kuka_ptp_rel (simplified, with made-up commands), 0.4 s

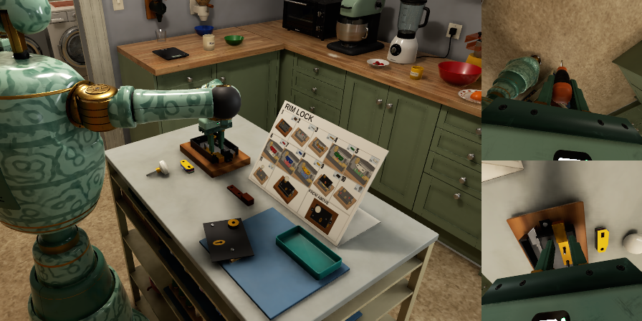R joints 97 62 -108 101 -118 87 -47, 455 -351 84, 1 0 -100, -87 49 -1, 28. L joints -23 104 35 92 143 -117 144, 402 515 274, 0 -1 -100, 100 8 0, 28. Torso joints 387. Base. Camera -669 -955 797, 78 35 -52, 41 -91 0

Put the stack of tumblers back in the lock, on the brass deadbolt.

R: PTP_REL {A1 4.58, A2 -0.49, A3 -1.36, A4 9.25, A5 -0.64, A6 3.16, A7 -19.82}
R: GRIP(81.3)
L: GRIP(0.0)
